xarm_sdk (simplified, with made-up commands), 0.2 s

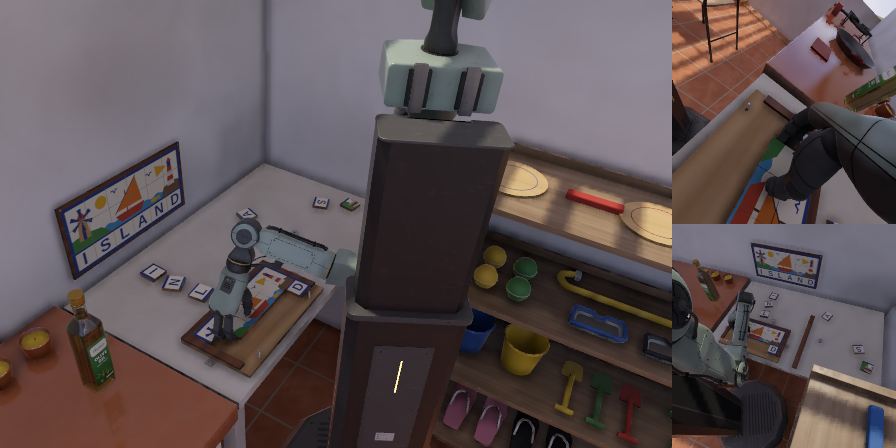R 80 392 40, 18 -10 -98, -85 48 -21, 62, tips 20 15 149, 31 96 150, 8 97 150, -14 49 76. Base. Camera -954 224 1145, 81 -6 -59, -1 -100 8
arm.set_servo_cartesian([80.5, 392.1, 40.3, -168.2, 0.2, -119.1])
arm.set_gripper_position(461)
arm.move_thumb(19.7, 15.2, 148.5)
arm.move_index(31.3, 96.4, 149.8)
arm.move_middle(8.4, 97.1, 149.9)
arm.move_ring(-13.8, 49.1, 75.5)
base.move(0.0, 0.0, 0.0)

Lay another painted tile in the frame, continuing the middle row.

arm.set_servo_cartesian([81.4, 391.5, 40.2, -168.0, 0.2, -119.1])
arm.move_thumb(19.8, 15.3, 148.6)
arm.move_index(31.2, 96.0, 149.8)
arm.move_middle(8.3, 97.3, 149.8)
arm.move_ring(-13.8, 49.0, 75.7)
base.move(0.1, 0.0, 0.0)
